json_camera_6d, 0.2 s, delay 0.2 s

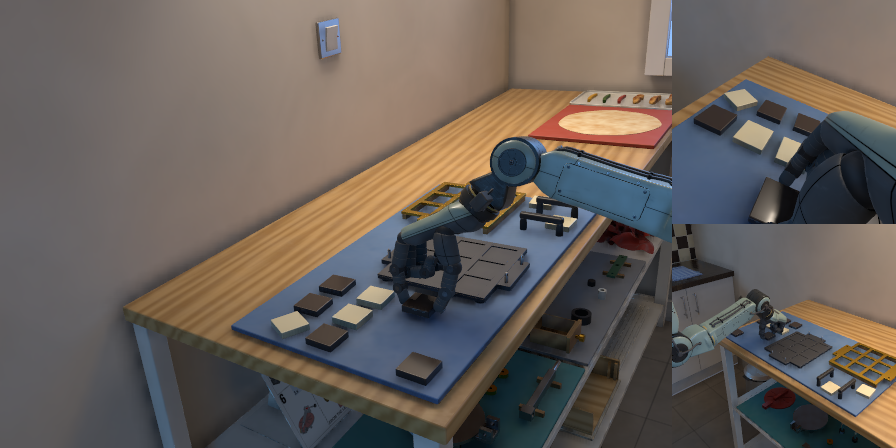R 135 116 1028, -9 99 15, -82 -16 56, 27, tips 20 22 149, 20 85 150, 8 52 83, -13 49 74. Camera 559, -9 -92 -39
{"arm": {"position": [0.135, 0.116, 1.028], "rotation": [-0.571, 0.068, -0.818, -0.816, -0.158, 0.556], "gripper": 0.027, "thumb": [0.020, 0.022, 0.149], "index": [0.020, 0.085, 0.150], "middle": [0.008, 0.052, 0.083], "ring": [-0.013, 0.049, 0.074]}}

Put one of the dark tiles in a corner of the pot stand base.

{"arm": {"position": [0.127, 0.059, 1.061], "rotation": [-0.553, 0.148, -0.820, -0.828, -0.209, 0.521], "gripper": 0.012, "thumb": [0.020, 0.030, 0.148], "index": [0.021, 0.079, 0.149], "middle": [0.008, 0.052, 0.079], "ring": [-0.013, 0.050, 0.071]}}
